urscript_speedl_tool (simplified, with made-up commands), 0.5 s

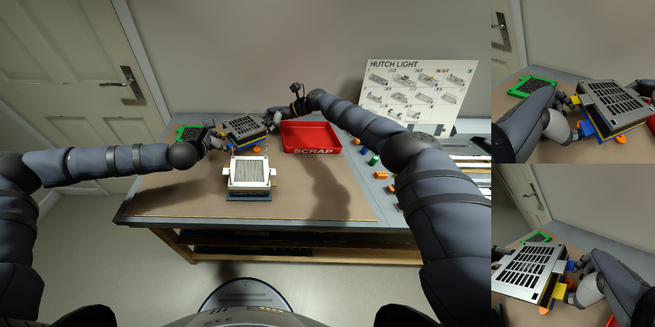R 67 405 550, -61 69 -40, -47 9 88, 26, tips 15 18 124, 15 75 125, 7 44 75, -10 40 66, -21 39 59. L -77 404 466, 63 67 40, 47 9 -88, 26, tips 15 -18 124, 15 -75 125, 6 -44 75, -10 -40 66, -21 -39 59. Base. Head 0 48. Camera 466, 0 74 67, 100 0 0

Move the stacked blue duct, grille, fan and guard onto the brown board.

right: speedl(in_tool([-0.030, 0.007, 0.027, 0.00, 0.00, 0.00]), a=5)
right: rq_move(187)
right: set_thumb([0.000, 0.000, 0.000])
right: set_index([0.002, 0.000, 0.003])
right: set_middle([0.000, 0.000, 0.000])
right: set_ring([0.000, 0.000, 0.000])
right: set_little([0.000, 0.000, 0.000])
left: speedl(in_tool([-0.029, 0.002, 0.028, 0.00, 0.00, 0.00]), a=5)
left: rq_move(189)
left: set_thumb([-0.003, 0.000, 0.000])
left: set_index([0.000, 0.000, 0.000])
left: set_middle([0.000, 0.000, 0.000])
left: set_ring([0.000, 0.000, 0.000])
left: set_little([0.000, 0.000, 0.000])
set_base([0.000, 0.000, 0.000])
set_head([0.00, 0.00])
